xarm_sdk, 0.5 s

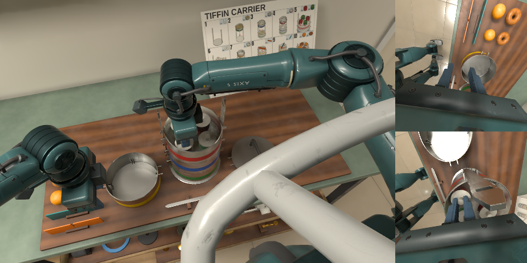R 465 19 198, 1 -1 -100, 99 -12 1, 12. L 397 247 195, 0 -1 -100, 99 -12 0, 36. Base. Camera 129 99 748, 52 -18 -83, -35 -94 -2
right.set_servo_cartesian([465.3, 19.1, 198.4, 179.6, 0.6, 83.1])
right.set_gripper_position(95)
left.set_servo_cartesian([397.2, 246.8, 195.1, 179.8, 0.5, 83.0])
left.set_gripper_position(281)
base.move(0.0, 0.0, 0.0)

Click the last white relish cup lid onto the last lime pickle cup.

right.set_servo_cartesian([465.2, 19.3, 183.9, 179.8, 0.6, 83.1])
right.set_gripper_position(0)
base.move(-0.2, -0.2, 0.0)
